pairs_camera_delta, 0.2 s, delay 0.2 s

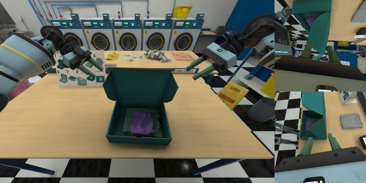R 237 -82 394, -71 52 47, -11 -74 66, 52. L -194 -94 438, 75 61 25, 34 -68 65, 50. Base. Head 0 42. Camera 515, 0 -74 -67

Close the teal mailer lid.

R: position x=-16 y=-1 z=+17 rotation rx=+0.0 ry=-8.3 rz=-3.5 | L: position x=+16 y=+4 z=+2 rotation rx=+1.7 ry=+3.9 rz=+2.9
